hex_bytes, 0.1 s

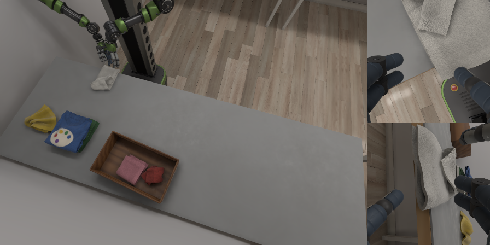R -564 1039 850, 28 26 -92, -8 -95 -29, 59, tips 0 -39 145, 12 38 147, -12 38 147. L -477 971 779, -9 86 -50, -64 33 69, 60, tips 0 39 146, 12 -38 147, -12 -38 146. Base. Camera 1835, 1 94 34, 100 -1 0

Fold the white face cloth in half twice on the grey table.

8008008008008008008608008008008008008008008008007E18097F383487D88F869800800800800800800800800800800800800
